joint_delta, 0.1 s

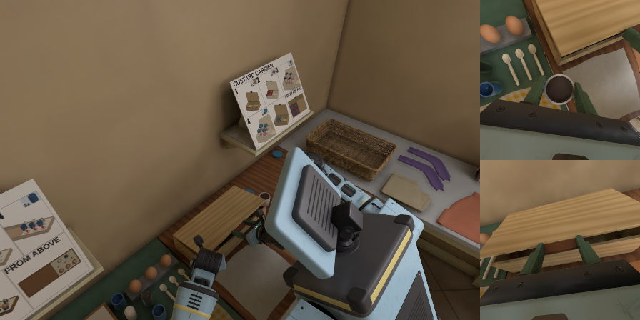R joints 136 9 -109 121 -142 94 -63, 518 12 130, 87 2 -49, 2 -100 0, 60. L joints 110 63 -62 128 84 -85 29, 477 232 150, 35 -25 -90, -57 -82 0, 52. Torso joints 337. Base. Camera 15 581 1141, 51 -57 -65, -75 -67 0

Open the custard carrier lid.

R518510517498521489476497 L501500500500500499501494 B500500500
